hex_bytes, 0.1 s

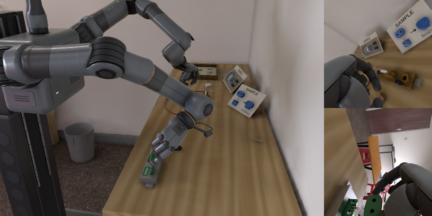R -33 508 777, -71 70 8, -25 -15 -96, 27, tips 18 15 124, 26 71 125, 6 45 63, -14 43 56. L 115 440 1254, -5 97 25, -71 14 -69, 3, tips 17 -32 108, 25 -60 109, 6 -44 74, -13 -40 67. Base. Camera 592, -1 40 91, 100 2 0

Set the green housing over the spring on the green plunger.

800800800800800800E0D800800800800800800800800800800800800800800800800800800F83800800800800800800800800800800800800800800800
